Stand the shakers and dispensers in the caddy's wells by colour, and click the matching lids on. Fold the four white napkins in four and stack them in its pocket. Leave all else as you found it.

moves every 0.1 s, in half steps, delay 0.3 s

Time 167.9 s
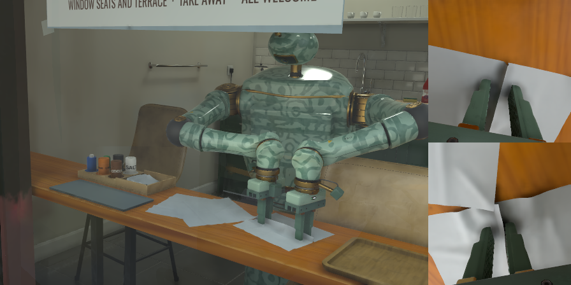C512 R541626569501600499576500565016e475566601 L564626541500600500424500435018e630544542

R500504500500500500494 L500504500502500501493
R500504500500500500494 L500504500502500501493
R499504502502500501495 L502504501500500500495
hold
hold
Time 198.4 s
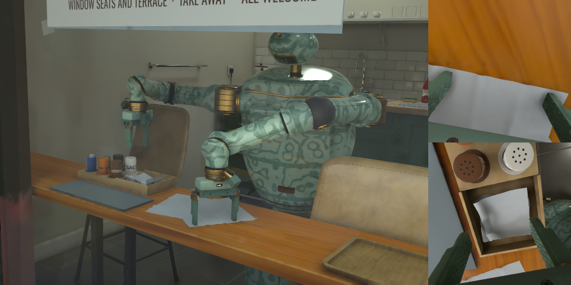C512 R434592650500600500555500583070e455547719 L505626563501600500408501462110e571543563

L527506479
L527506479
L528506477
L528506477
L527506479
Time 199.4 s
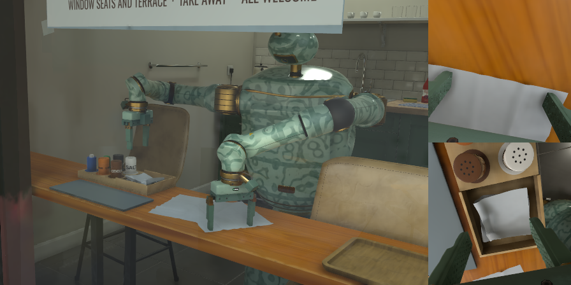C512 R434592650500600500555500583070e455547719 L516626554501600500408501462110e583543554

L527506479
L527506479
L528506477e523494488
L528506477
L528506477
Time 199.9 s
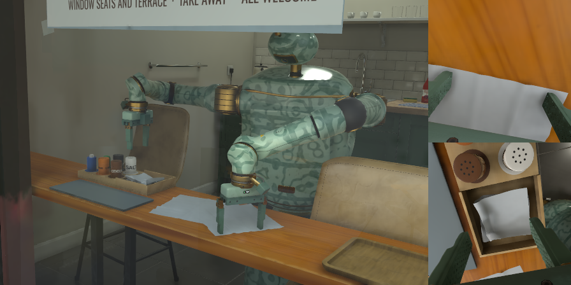C512 R434592650500600500555500583070e455547719 L523626549501600500408501462110e589543550

L528506477
L526506481
L517506487
hold
hold
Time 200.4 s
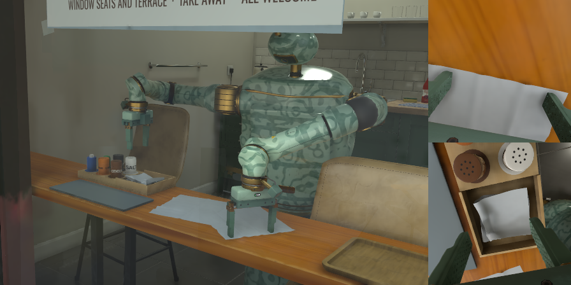C512 R434592650500600500555500583070e455547719 L530626543501600500408501462110e595541547

hold
L512506491
L521506485
L523506481
L523506481
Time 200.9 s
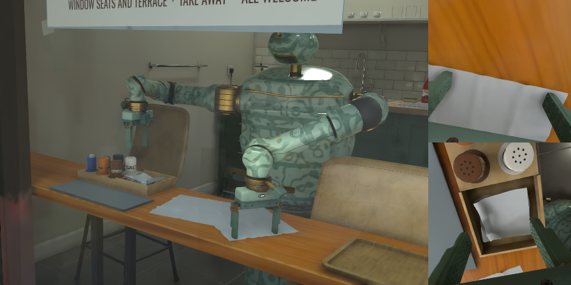C512 R434592650500600500555500583070e455547719 L532626542501600500408501462110e597541547

L523504481
L522504483
L514504488
hold
hold
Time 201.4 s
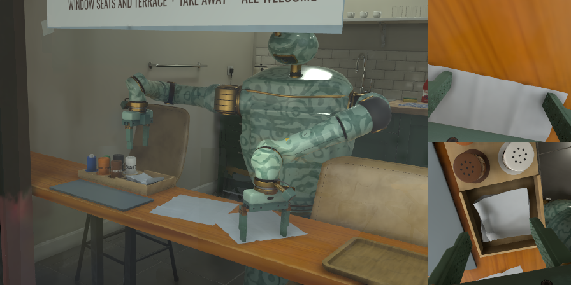C512 R434592649500600500555500583070e455547719 L538626537501600500408501462110e602541545

hold
R523500470500506500497 L503470499
R545502441500512500500 L504438500499500502490
R557504429500512500495 L506432509499500502478e515450502
R556504431500512500494 L508444521500500500460e511454505
R553504432500512500500 L511452525500500500477e514462504
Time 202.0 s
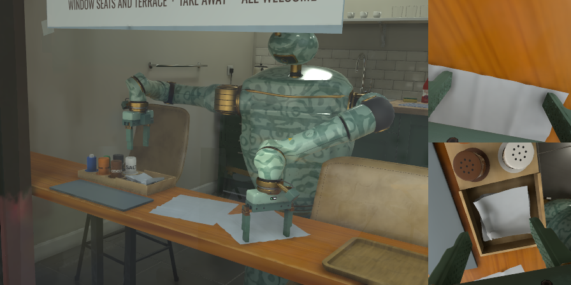C512 R437592645500600500558500582067e452546715 L539622536500600500408500462110e606537544

R555504428497514501497 L513454524501500498477e516464505
R557504429497514501500 L513454524e513466506
R556504431498512499497 L511458525e513470506
R556504431500512500500 L507474516e507480504
R558504432500512500500
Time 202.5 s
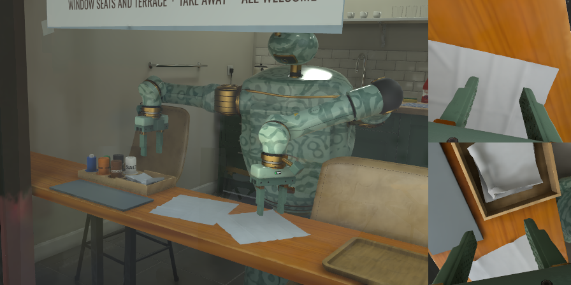C512 R451593628500600500566500575058e443545700 L541609541500600500408500462042e609528545

R568506438498512499500
R578510449498514499496
R584510455498514499500
R585510456498512499500e504496402
R584510455498512499500
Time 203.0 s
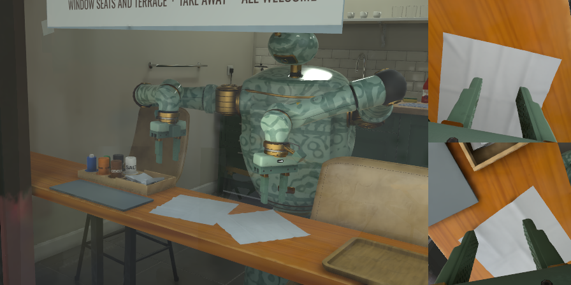C512 R467594610500600500575500566055e435547675 L543603544500600500408500462042e610524546

R585510453498514499497
R584510455498514499500
R586510454498512499500 L500498500
R586510454498512499500
R584510455498514499496
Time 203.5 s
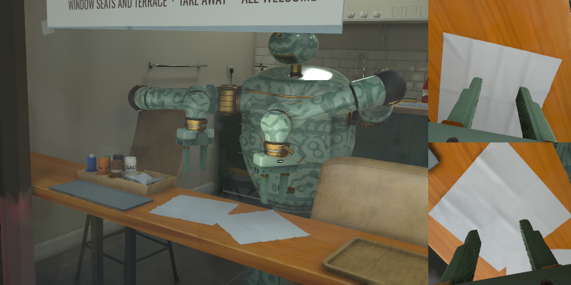C512 R490598598500600500583500556048e437546648 L543603544500600500408500462042e610524546

R584510455498514499500
R585510453499512497500
R585510453499512497500e563506423
R577508458498512499500e564506433
R549504473498508499500e540504461
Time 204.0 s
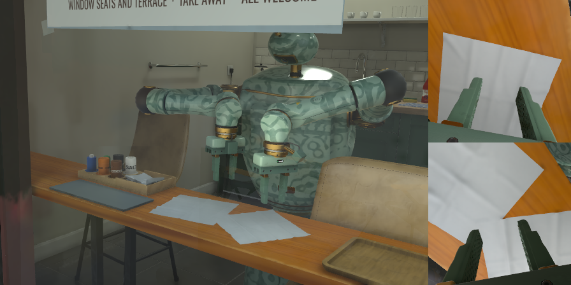C512 R513601586499600500589501546044e449545621 L543603544500600500408500462042e610524546

R518500490498502499497
R500498500498500499497
hold
hold
R500500500
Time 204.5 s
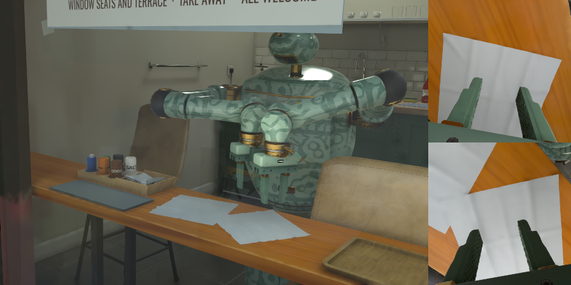C512 R529603578499600500592500539041e462546607 L543603544500600500408500462042e610524546

hold
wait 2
R502526501 L499524502
R502552501 L499550502
R500564500 L500564500
R500562500 L500562500
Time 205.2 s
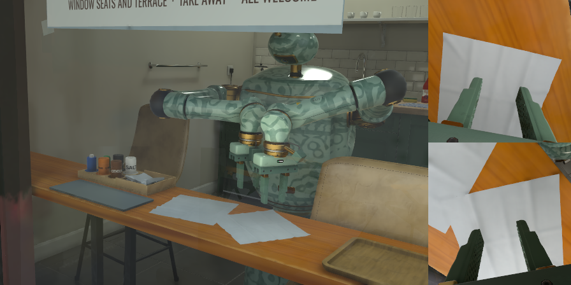C512 R528603578500600500592500539041e462546607 L543603544500600500408500462042e610524546

R501562503 L500562500499500502500
R501558503 L498558499
R501542503 L499542502
R502524501e502526504 L499522502
R501516503 L502514501e497502501
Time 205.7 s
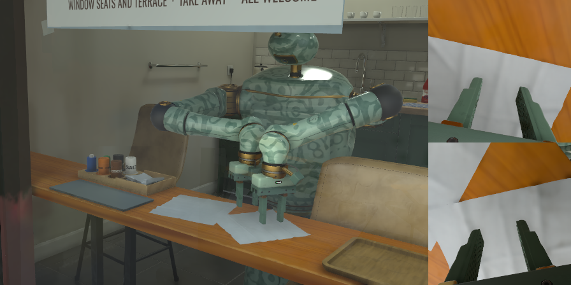C512 R529619578500600500592500539041e462557608 L542619544500600500408500462042e608534544

R500514500 L502514501
R500508500 L500508500
hold
hold
R500504500502502501490 L500506500500500500490
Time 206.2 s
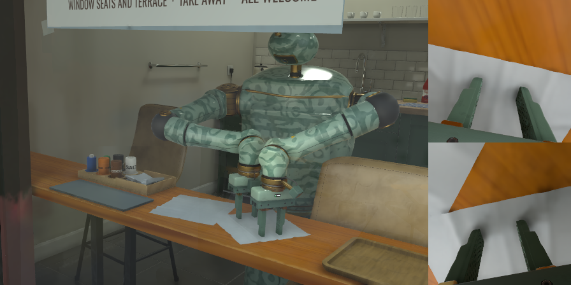C512 R529626578500600499592500539041e463564609 L542626544500600500408500462043e606538544

R500504500501502503490 L500504500500500500490
R500504500499500502490 L500504500501500503490
R500504500500500500497
L502504501500500500500
L499504502500500500497
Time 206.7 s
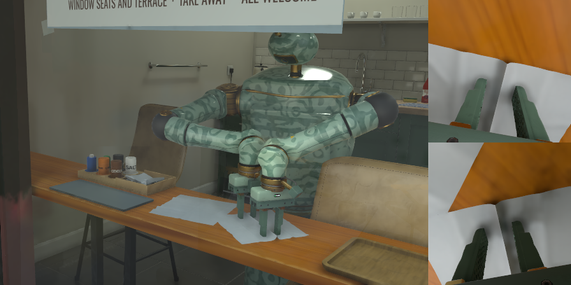C512 R529626578500600499592500538030e463564609 L542626544500600500408500462033e606538544

L499504502500500500490
hold
L500504500500500500509
hold
hold
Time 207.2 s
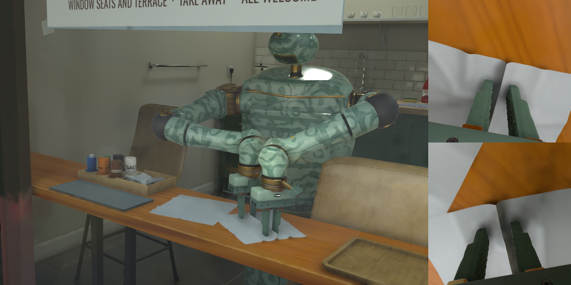C512 R529626578500600500592500538028e463564609 L542626544500600500408500462018e606538544

hold
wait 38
R497504501499500502490 L502504501500500500490
R497504501499500502490 L502504501500500500490
R498504499500500500490 L500504500500500500497
hold
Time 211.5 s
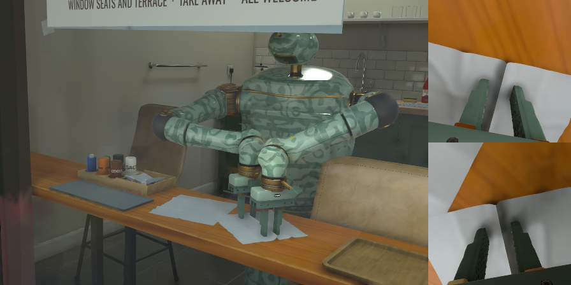C512 R529626578500600500592500538028e463564609 L542626544501600500408500462025e606538544

L502504501502500501497
R499504502
R499504502501500503493 L500504500500500500494
R499504502501500503493 L500504500500500500494
R500504500500500500495
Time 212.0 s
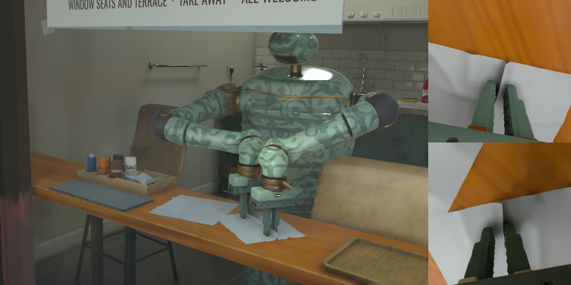C512 R529626578501600499592500538014e463564609 L542626544500600500408500461012e606538544

hold
hold
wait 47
R502494501 L503494502
R506482501 L508484502
R511474502 L511474502
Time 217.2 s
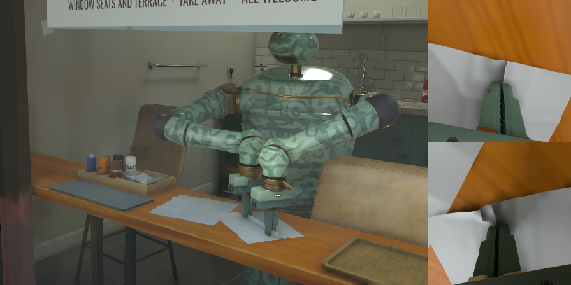C512 R529626578500600499592500538002e463564609 L542626544500600500408500461002e606538544

R512472503 L512472503
R520468502 L519468504
R527464502 L527464502
R533462504 L533462504
R535462505 L535462505
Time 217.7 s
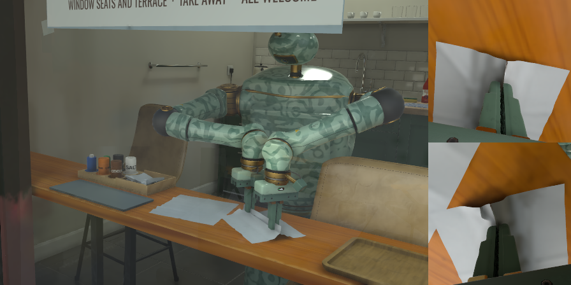C512 R531621578500600499592500538002e464560607 L545621544500600500408500461002e609535544

R533462504 L532462505
R533462504 L530462504
R533460504e524476484 L533462504
R533460504 L533462504
R533462504 L533462504
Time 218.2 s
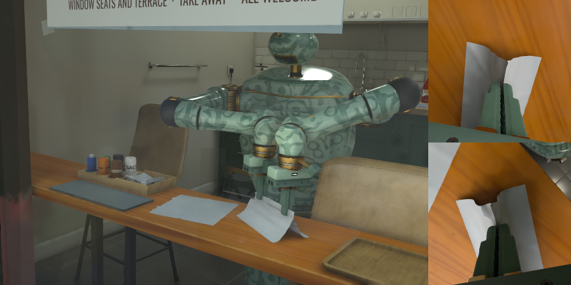C512 R540611579500600499592501538002e470551601 L553611545500600500408500462002e619528544

R530466504 L530466504
R519478504 L519480504
L506492501
hold
hold
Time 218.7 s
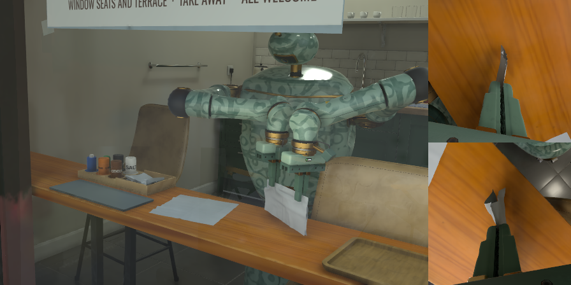C512 R548601580499600500592501538002e477543597 L562601546499600500408499462002e630521546

hold
hold
hold
hold
hold
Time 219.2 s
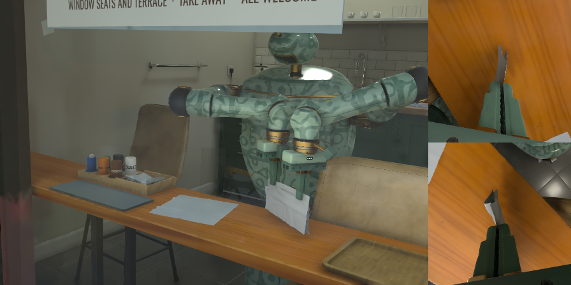C512 R548601580499600500592501538002e477543597 L562601546500600500408500462002e629521546

hold
hold
hold
hold
hold
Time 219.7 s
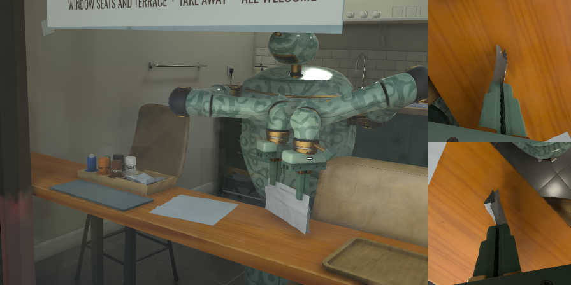C512 R548601580499600500592501538002e477543597 L562601546500600500408500462002e629521546

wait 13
L499500502
R494506499 L494506499
R489514495 L489512495
R485516493 L484516495e480506498
R484516495 L484516495498500499500e478504498
R480516495500500496500 L481514493499500497500e472510497
R475516492502500492500 L477514491501500494500e462510498
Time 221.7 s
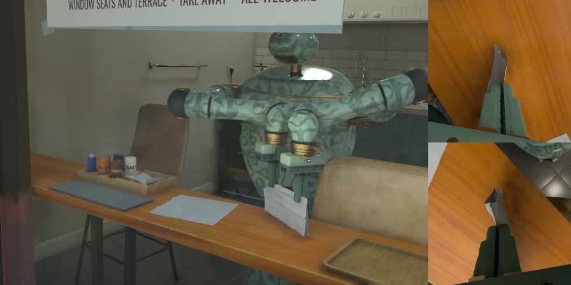C512 R546603579500600500592500538002e476545598 L559603545500600501408500462002e627522545

R473516491502500492500 L474514489502500492500
R475514492502500492500 L476514490503500490500
R475516492505500489500 L475516492503500490500
R474520489506500487500 L473520491505500489500
R473520491506500487500 L473520491505500489500
